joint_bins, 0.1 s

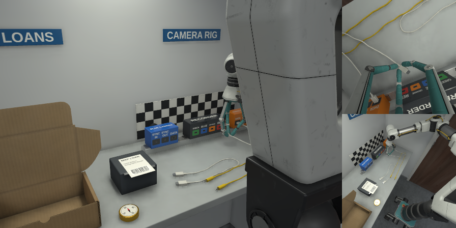R joints 80 55 -103 93 82 -68 1, 587 -363 62, 2 0 -100, 77 63 1, 12, tips 0 -10 200, 17 6 200, -8 5 202. Torso joints 467. Base. Camera -178 280 481, 85 -41 -33, -43 -90 1

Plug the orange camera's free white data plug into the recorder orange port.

127 124 129 123 129 127 140 0 128 128 128 128 128 128 128 128 128 128 128 128 128
